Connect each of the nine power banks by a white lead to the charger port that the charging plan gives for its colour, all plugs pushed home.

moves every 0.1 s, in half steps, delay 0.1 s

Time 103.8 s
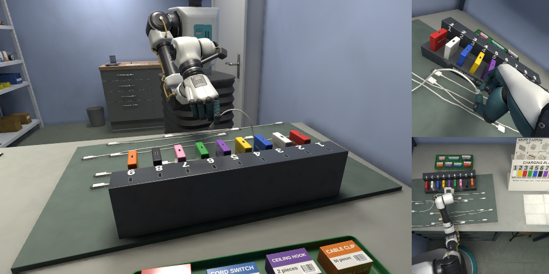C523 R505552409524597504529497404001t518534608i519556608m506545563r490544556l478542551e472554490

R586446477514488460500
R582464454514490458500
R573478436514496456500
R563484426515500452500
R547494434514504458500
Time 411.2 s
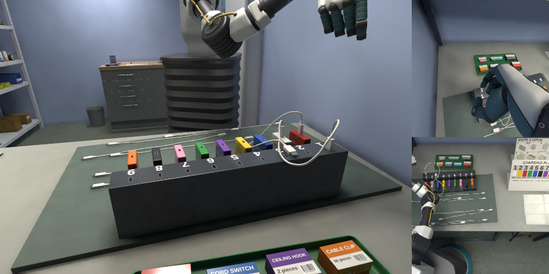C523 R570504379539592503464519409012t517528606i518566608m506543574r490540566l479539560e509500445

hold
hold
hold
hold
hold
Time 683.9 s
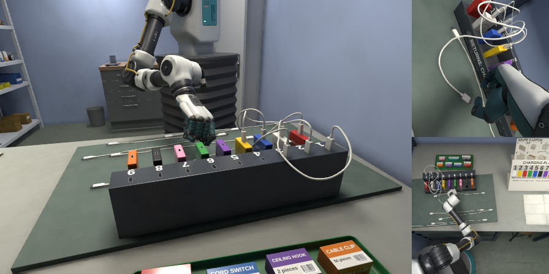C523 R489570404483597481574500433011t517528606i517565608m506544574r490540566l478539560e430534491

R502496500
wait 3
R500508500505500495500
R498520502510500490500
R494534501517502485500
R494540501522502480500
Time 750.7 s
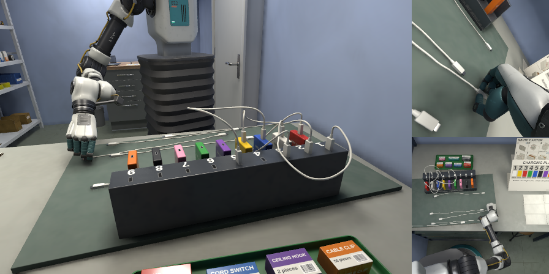C523 R407584414486598490539496408001t517535607i518558609m506543574r490540566l479539560e376531516

Rt501501498i501496497m500500498r500500498l500500498
Rt501505496i501494495m500500497r500500497
Rt501507496m500500497l501500497
Rt500508497i501493497m500500497r500500497
Rm500500497r500500497l501500497
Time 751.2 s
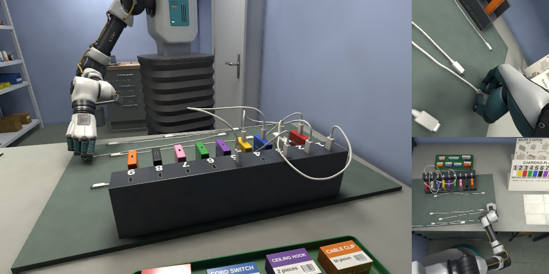C523 R407584414486598490539496408001t518534606i518557607m506543571r490540563l479539557e376531516

Rm500500497
Rm500500497r500500497l500500498
Rm500500497r500500497l500500498
hold
Rm500500497r500501497l500501498
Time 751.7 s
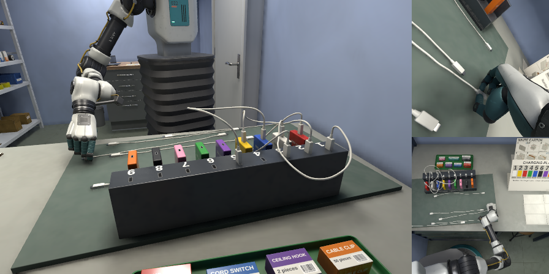C523 R407584414486598490539496408001t517534606i518557608m507543566r491540559l479539553e376531516

hold
R502494500
R502488500m500501498r499501499l500501499
R502482500
R502480500
Rm500501499r500501499l500501499
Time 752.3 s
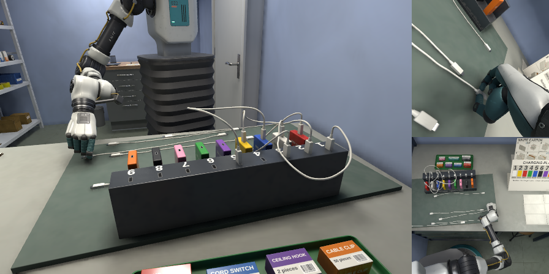C523 R407582414486598490539496408001t517534606i518557608m507544563r490542557l478541551e374529515

hold
hold
R489496496500500498500
R475498491503502496500
R460498484505502495500
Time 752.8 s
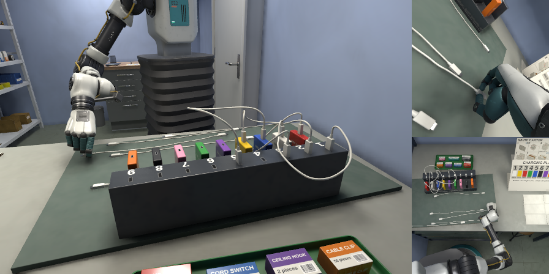C523 R406581413486599490538496408002t517534606i518557608m507545562r490542556l478542551e372527514

R451498481507504493500
R443498479507504493500
R443500479507504493500
R458504484508502491500
R479508492506502489500
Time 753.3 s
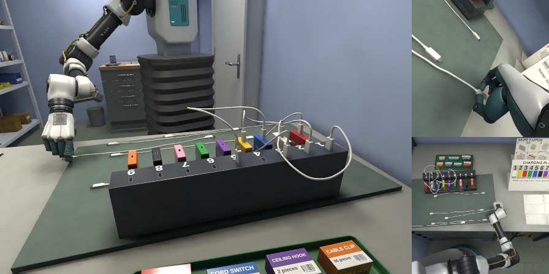C523 R393582409492600497536500407002t517534606i518557608m507545562r490542556l478542551e364517508

R494508499504502491500
R500508500503500493500
R500504500501500494500
R502504500501500494500
hold
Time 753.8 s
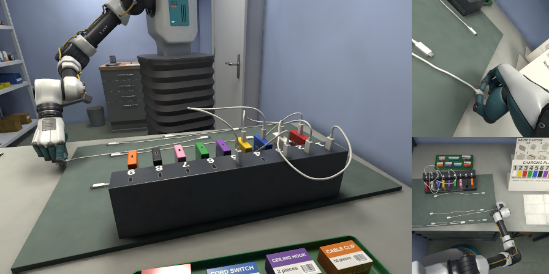C523 R391585408500600500535500406002t517534606i518557608m507545562r490542556l478542551e364517507

hold
hold
Rt501506497i501495497r500501500
Rt500502499i500498499r500501500
Rt500499500i500501500r500499500
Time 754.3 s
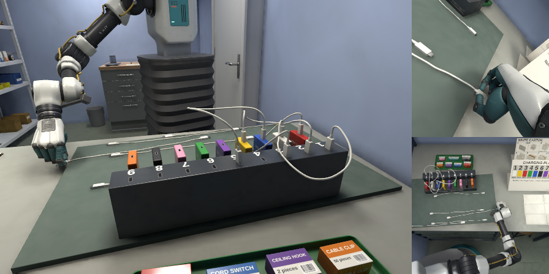C523 R391585408501600500535500406002t518534606i518557608m507545562r490543556l478542551e364517507

Rt500496500i500503500r500499500
Rt500494500i499505500
Rt500494500i499507499m500499505r500499504l500498504
Rt500499500m500498507l500499503
Ri500502500m500499508r500499507l501498506
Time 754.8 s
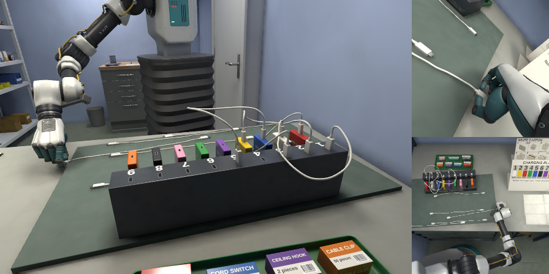C523 R391585408501600500535500406011t517528606i518563608m507545565r490541558l478541552e364517507

Rm500499507l501499503
Rr500499504l500500502
Rm500500503r500500502l500500502
Rr500500502l500499502
Rr500500502l501499503
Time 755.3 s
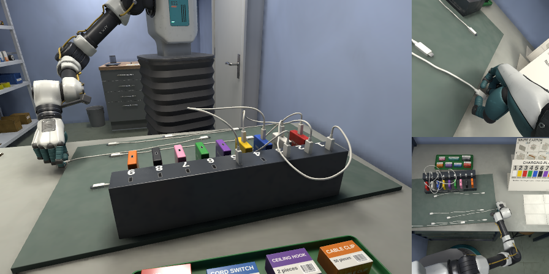C523 R391585408501600500535500406009t518530606i518564608m507543574r490540565l478539558e364517507

hold
R502496500499500504500i500499500
R502496502498502510500
R504496503495502517500
R504496503492502523500
R504496501491502529500
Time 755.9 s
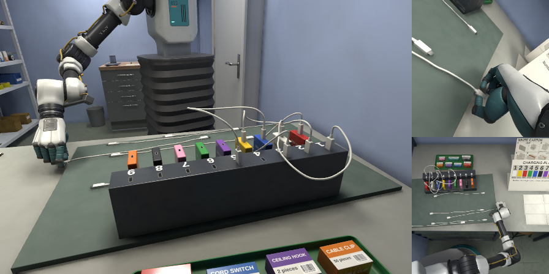C523 R391585408493600498534501406008t518530606i518563608m507543574r490540566l479539559e366520508

R504496501490504533500
R504498501487504536500
R504496501487504536500
R504498503487504536500
R502498500487504536500
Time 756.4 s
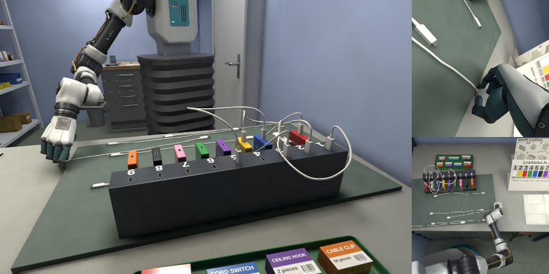C523 R390584408464593489531501405008t518530606i518563608m507543574r490540566l479539559e377531512

R502502500490504531500
R502504500495502517500
R502506500
hold
R502502502
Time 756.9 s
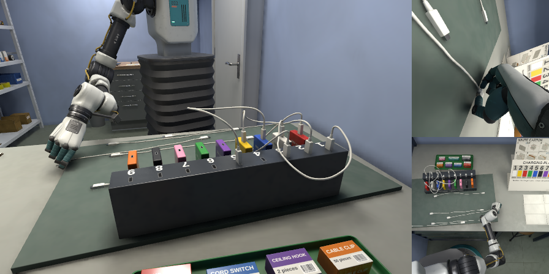C523 R390586408449585485529501404008t518530606i518563608m507543574r490540566l479539559e384536514

hold
R502498502
hold
hold
hold
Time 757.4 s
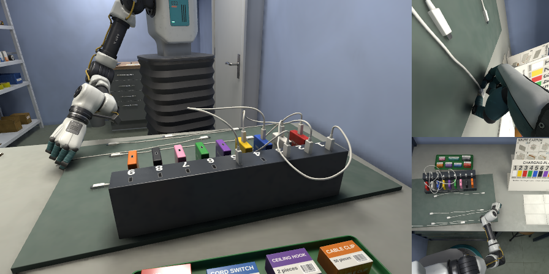C523 R390586408449585485529501404008t518530606i518563608m507543574r490540566l479539559e384536514

R502498500t500503499i500497498r500500499l500500499
Rt500501500i500499500r499500500l500501500
R502498500t500503499i500497499r500500499
Rt501505498i501495498m500500497r500500497l500501498
Rt500500501i500501500m500500501r500500501l500500501
Ri500502501r500500501l500499501
hold
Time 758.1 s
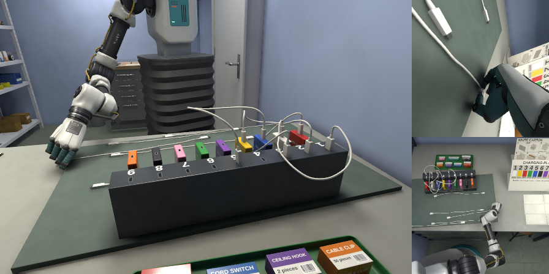C523 R390586408449585485529501404004t518533606i518561607m507543574r490540566l479539559e384536514

hold
hold
hold
Rt500505500i500495500
hold
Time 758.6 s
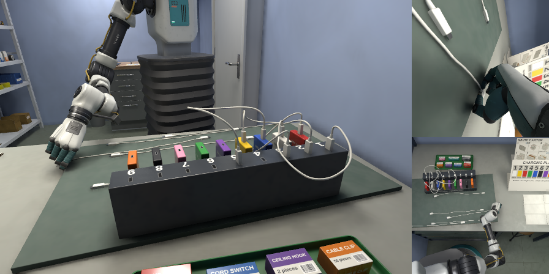C523 R390586408449585485529501404005t518532607i518562608m507543575r490540566l479539560e384536514

Ri500495500
Rt500499499i500499499
Rt501501498i501497498m500500498r500500499l500500499
Rt501505496i501494496m500500497r500500497l501500497
Rt501507496i501493496m500500497
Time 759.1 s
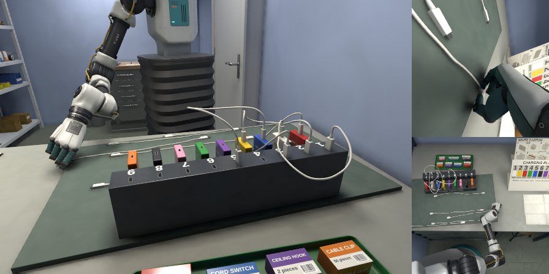C523 R390586408449585485529501404001t518535606i518558608m507543573r490540565l479539559e384536514

Rt500507497i501493496m500500497r500500497
Rm500500497r500500497l501501497
Rm500500497
Rm500500497r500500497
Rm500500497r500500497l500500498
hold
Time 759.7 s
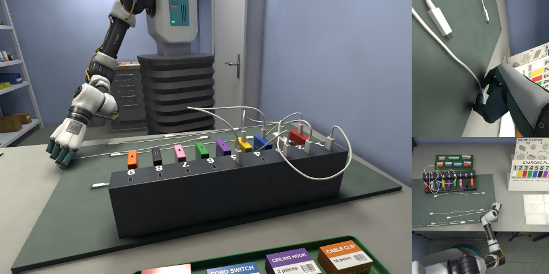C523 R390586408449585485529501404001t518535605i518558608m507544568r490540560l479540555e384536514

Rm500500497r500501497l500500498
R502494500
R502490500
R502484500i502492496m500501498r499501499l500501499
R502480500
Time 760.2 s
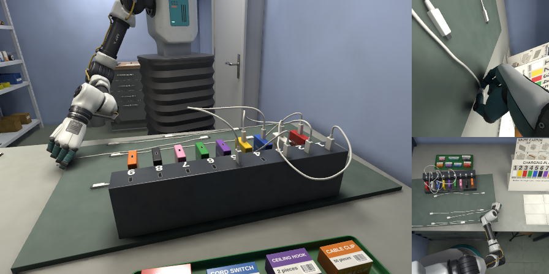C523 R390585408449585485529501404001t518535605i518558608m507544565r491541557l479540552e384535514

R502484500
Rm500501499r500502499l500501499
hold
R502496500
hold
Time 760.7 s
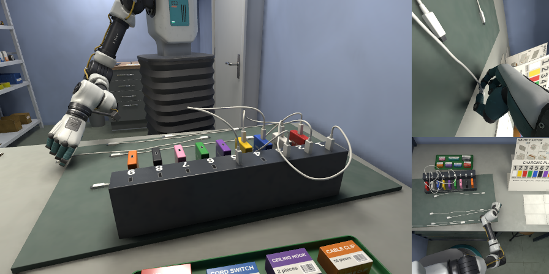C523 R390583408449585485529501404001t517535606i519558608m507545563r490543556l478542551e383535514

Rt501510496i501489494m500499501r500500501l500500501
Rt503517490i503483488
Rt503522486i504479484
Rl501500500
Rt503523486i505478484m500501499r500500499
Ri505478483
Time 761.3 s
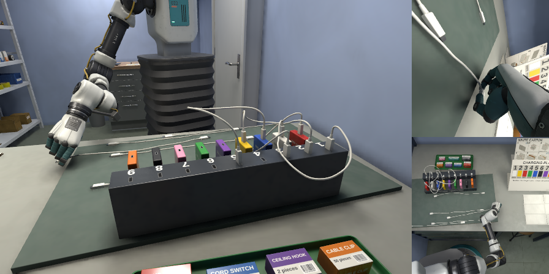C523 R390583408449585485529501404001t518536606i519558608m507544564r490543557l478542552e383535514

Rl500500499
hold
R500494510
R498488522
R493480535500502500500
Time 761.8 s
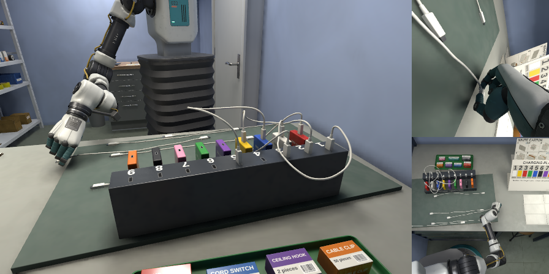C523 R389583409449585485529501404001t518536606i519558608m507545563r490543556l478542551e381534515

R491476547500504500500
R490480555500506500500
R489488561500510500500
R486494565500512500500
R484498564500512502500
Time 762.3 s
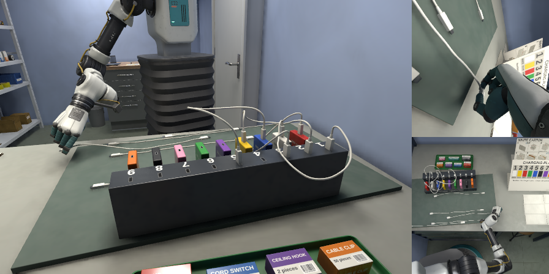C523 R387579422449585488524500403001t518536606i519558608m507545563r490543556l478542551e370528524

R486508552500512502500
R489518535
R493524517502506500500
R497522504
R503518496
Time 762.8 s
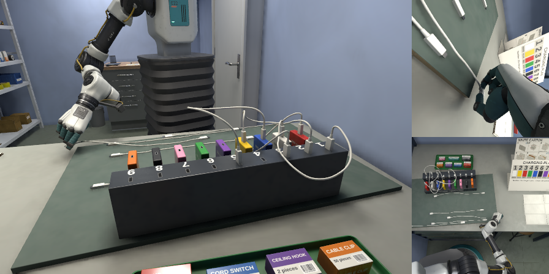C523 R383583432447585492516500401001t518536606i519558608m507545563r490543556l478542551e369528530

R503512496
R502506500
R502502500
hold
hold
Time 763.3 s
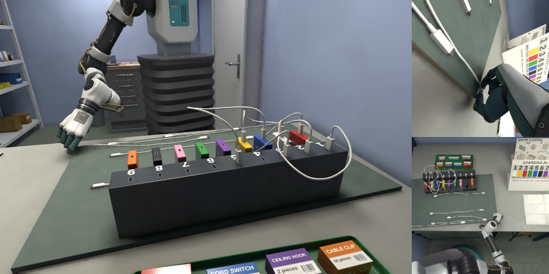C523 R383586432447585492516501401001t518536606i519558608m507545563r490543556l478542551e371529531

Rt503520487i505479484
Rt501510495i502489494
R502498500t500499500i500501500
Rt500497500i500503500
Rt500495502i499505500
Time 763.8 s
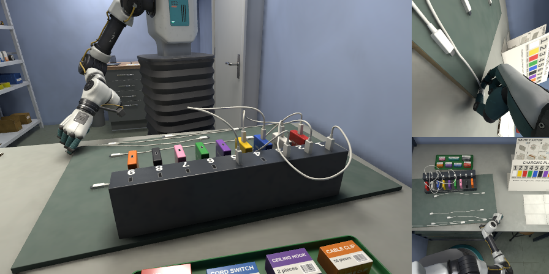C523 R383586432447585492516501401002t518535606i518559609m507545563r490543556l478542551e371529531

Rt500494500i499506499m500499504r500498502l500499501
Rt500497500i499504500m500499506r500498506l501498505
Rr500500505l500499504
Ri500499500m499500506r500499504l500499503
Ri500499500m499500505r500500502l500500502
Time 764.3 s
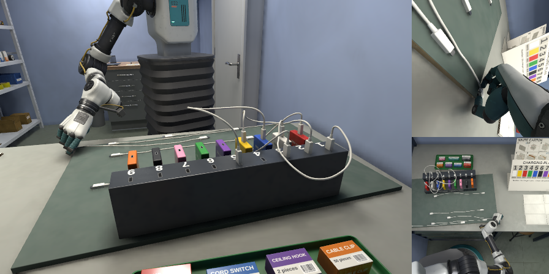C523 R383586432447585492516501401009t518530607i517565608m507544568r490541561l478540555e371529531

Rm500499505r500500502
Rm500500502r500500502
Rm500500502r500500502l500500502
Rr500500502
R502498498498498502500r500500502
R502500498493494505500l501500501
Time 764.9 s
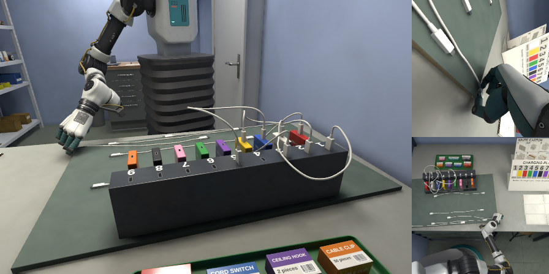C523 R383586431447584491517500401009t518530607i517564608m506544574r490541565l478540558e371529531

R504502501490490508500r500499501l501500501
R504502501
R502502500l500499501
R502502498
R502502498
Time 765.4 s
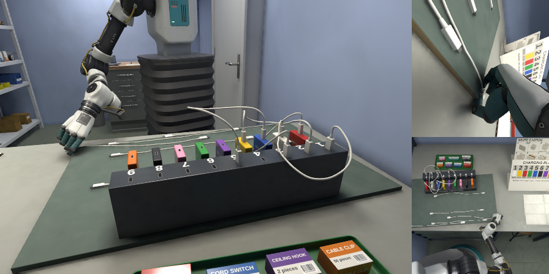C523 R383587431445582485521497402009t518530606i517564608m506544574r490540566l479539559e372530533

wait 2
Rt501502500i501498499
R502498500t501506498i501493497m500500498r500501498l501501498
Rt501511496i502489495m500500497r500500497
Rt501511495i501490495m500500497l501500497
R502496498t501505498i501496499m500500497r500500497l501500497
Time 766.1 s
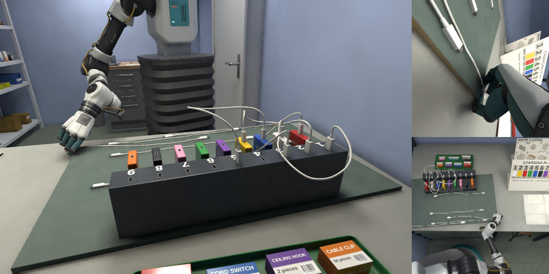C523 R383587431445582485521497402000t518535605i519558606m506544572r490540564l479540558e372530533

Rt500498501i499503502m500500497r500500497
Ri499504502m500500497l500500498
Rt500498502i500501502m500500497r499501498l500501498
Rt500495502i499504501m500499504r500500502l500499503
Rt500495502
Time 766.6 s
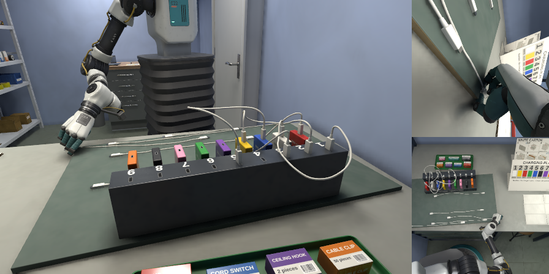C523 R383587431445582485521497402001t518535605i519558607m506544567r490540560l479540554e372530533

Rt500495501m500500504r500500502
Rt500504500i501496500m500501503r500500504l500500503
Rt500505500
Rt500504500
Rt500498500i499500500m500500501
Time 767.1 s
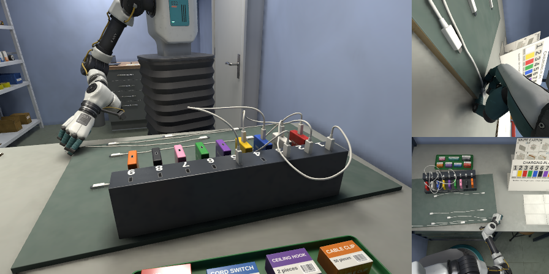C523 R383587431445582485521497402001t517535607i519559608m506543573r491540566l479539559e372530533

Rt501501498i500497498m500500499r499500499l500500499
Rt501504497i501495497m500500497r500500497l500500497
Rt501507496i501493496l501500497
Rt500504499i500496499m500500497r500500497
Rm500500497r500500497l501501497
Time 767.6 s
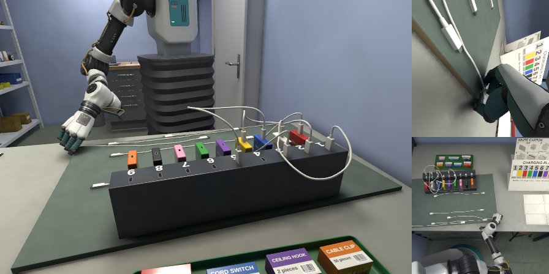C523 R383587431445582485521497402000t518537604i519554605m506543571r491540563l479539557e372530533

Rm500500497
Ri500499500m500500497r500500497
Rt500502500i500498500m500500497r500500497l500500498
Rm500500497l500500498
Rr500501498l500501498
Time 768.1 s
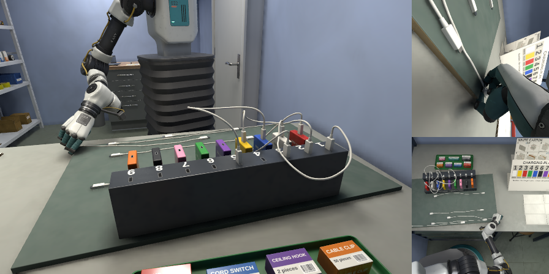C523 R383587431445582485521497402000t517539605i519553606m507544566r491540559l479540554e372530533

Rt500502500m500501499
Ri500499500r499502500
hold
Rt501498500i500502500m500500502r499501501l500500501
Rt500493502i499508501m500501504r500499504
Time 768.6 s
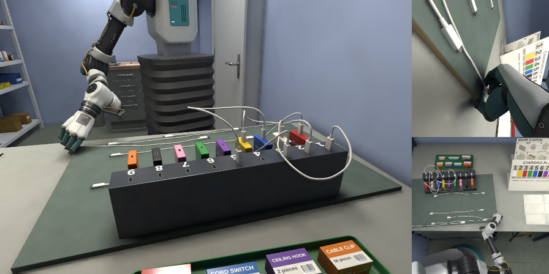C523 R383587431445582485521497402000t517540605i519552607m507544565r490542558l479541552e372530533

R502498500t500489501i498513501m500499504l500499504
Rt499489501m500498505r500498504
Rt500491501i499507501m500498505r500499503
Rt500496500i500503500r500500502l500500502
Rm500500503r500500502
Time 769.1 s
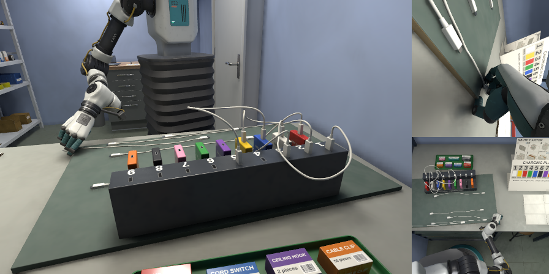C523 R383587431445582485521496402011t517528606i517566608m507542572r490540563l478540556e372530533

Rm499501503r500500502l500500502
Rt500501500r500500502
Rm499502503
Rm500501502l501500501
Ri499499499
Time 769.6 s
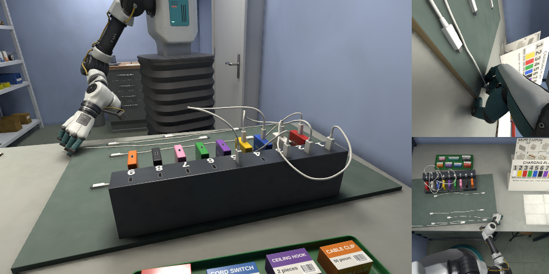C523 R383587431445582485521497402013t517528606i518567608m506544575r490540566l478540558e372530533

hold
Rl500499501
Rm500501500
R500498498i500498499
R496496497
